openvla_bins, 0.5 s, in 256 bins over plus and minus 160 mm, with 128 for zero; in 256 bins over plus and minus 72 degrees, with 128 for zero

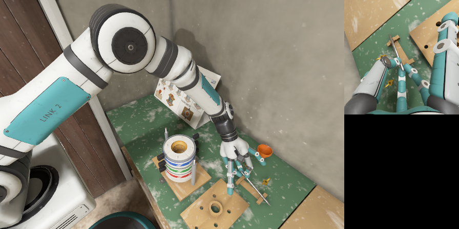R 268 221 622, 38 91 17, -45 2 89, 10, tips 0 -15 148, 109 -35 133, 6 10 148, -6 10 147, -86 -28 147. Base. Camera 645, -6 -75 -66

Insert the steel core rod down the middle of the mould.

136 118 102 128 128 128 6 128 131 127 128 128 128 128 128 128 128 128 128 128 128 128 128 128 128
